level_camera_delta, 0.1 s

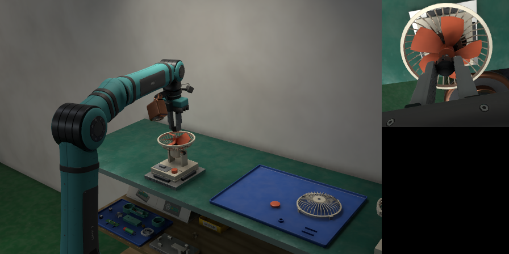R -94 657 1621, 0 100 0, 81 0 -58, 24. Camera 863, -2 38 93, 100 5 0

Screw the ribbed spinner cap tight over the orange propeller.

R501510499500500500476
